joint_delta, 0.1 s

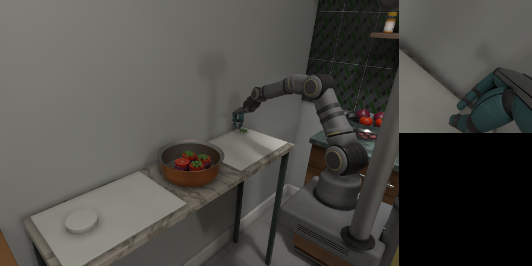R joints 25 33 9 83 6 28 -17, 609 -148 65, 1 0 -100, 99 -11 1, 4, tips 12 27 105, 13 50 106, 5 37 62. Torso joints 451. Base. Camera -152 936 586, 63 -67 -40, -72 -69 2

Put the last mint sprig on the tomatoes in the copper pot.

R500500500500500500500496t500506500i501494500m500500500 B500500500
